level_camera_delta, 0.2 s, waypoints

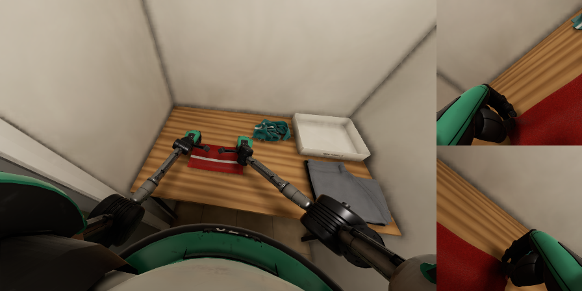R 119 656 481, 5 96 28, 16 -29 94, 0, tips 18 44 123, 22 58 126, 4 52 124, -13 48 122, -28 51 109. L -116 659 521, 4 96 27, -16 27 -95, 0, tips 13 -44 122, 21 -56 126, 4 -55 125, -13 -49 121, -28 -51 109. Base. Head 9 52. Camera 710, 0 80 60, 100 0 0

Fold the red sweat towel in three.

R500511505502500500500t503534479i497475488m501491495r500500500l500500500 L500512504502500500500t506467480i498524489m501512494r500500500l500500500 B500500500
